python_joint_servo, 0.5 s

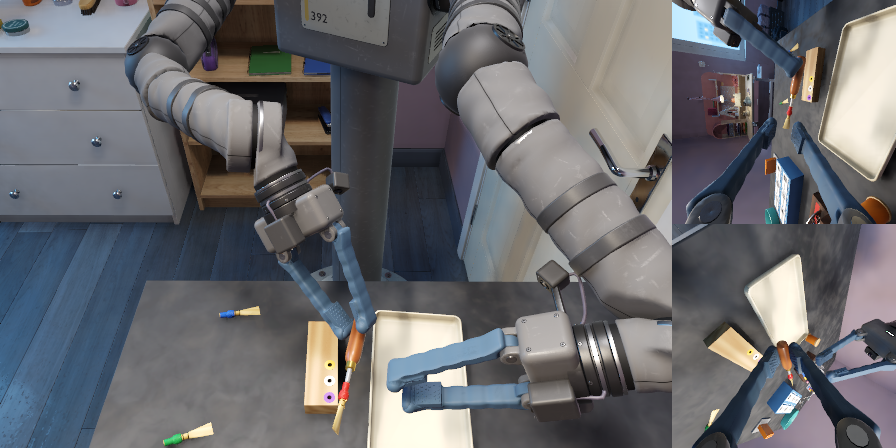R joints 73 -4 -72 70 -131 63 -133, 608 277 92, 28 68 -67, -20 73 65, 16. L joints 97 8 116 54 60 146 84, 674 371 130, 33 -83 -45, -11 44 -89, 24. Camera 935 428 609, -63 -34 -70, -47 88 0
right.servo_j([1.278, -0.062, -1.254, 1.224, -2.281, 1.098, -2.329])
right.gripper.move(0.016)
left.servo_j([1.689, 0.145, 2.021, 0.950, 1.049, 2.555, 1.467])
left.gripper.move(0.024)

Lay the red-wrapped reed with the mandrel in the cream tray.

right.servo_j([1.452, -0.245, -1.447, 1.069, -2.255, 1.260, -2.573])
right.gripper.move(0.000)
left.servo_j([1.687, 0.314, 1.995, 0.660, 1.106, 2.522, 1.657])
